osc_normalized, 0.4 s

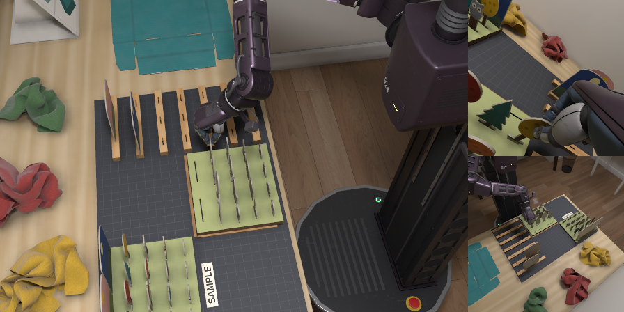R 504 -58 110, 1 0 -100, 99 -11 1, 0, tips 13 32 105, 14 43 105, 5 37 58, -8 34 51, -18 33 47. Base. Camera 571 720 1206, -9 -55 -83, -99 16 0

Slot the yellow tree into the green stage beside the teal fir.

[-0.001, -0.003, -0.053, 0.000, 0.000, 0.000, 1.00, 0.000, -0.044, 0.011, -0.002, 0.016, 0.007, 0.000, 0.000, 0.000, 0.000, 0.000, 0.000, 0.000, 0.000, 0.000, 0.000, 0.000, 0.000]
